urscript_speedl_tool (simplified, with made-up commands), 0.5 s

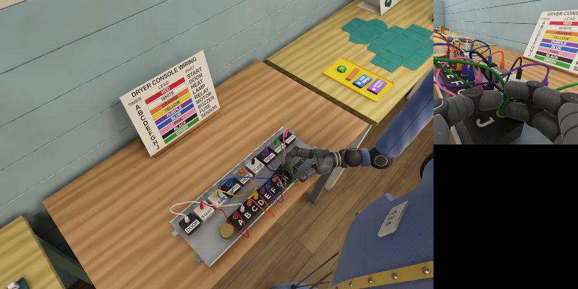R 264 972 623, -99 11 -6, -6 -7 100, 2, tips 0 -15 159, 15 7 159, -15 11 161. Base. Camera 1031, -1 80 60, 100 2 0

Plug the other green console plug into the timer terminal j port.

speedl(in_tool([0.009, 0.004, -0.001, 0.00, 0.00, 0.00]), a=5)
rq_move(202)
set_thumb([0.000, -0.056, 0.012])
set_index([0.000, 0.051, 0.008])
set_middle([0.000, 0.048, 0.008])
set_base([0.000, 0.000, 0.000])
